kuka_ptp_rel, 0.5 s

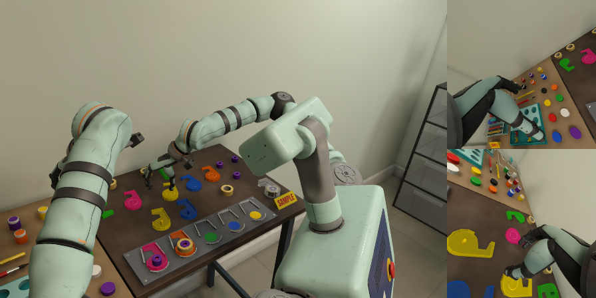R joints 127 67 -94 106 98 -63 67, 623 -110 69, -1 0 -100, 92 39 -1, 50, tips 13 8 105, 17 70 106, 4 70 106. L joints 123 75 -56 102 126 -121 96, 576 203 254, 0 0 -100, -100 0 0, 81, tips 13 10 103, 18 -89 104, 3 -90 105. Torso joints 75. Base. Camera 88 579 689, 38 -78 -49, -88 -47 6

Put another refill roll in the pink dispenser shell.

R: PTP_REL {A1 -8.71, A2 -2.24, A3 6.15, A4 -24.44, A5 13.61, A6 2.88, A7 -34.22}
R: GRIP(50.0)
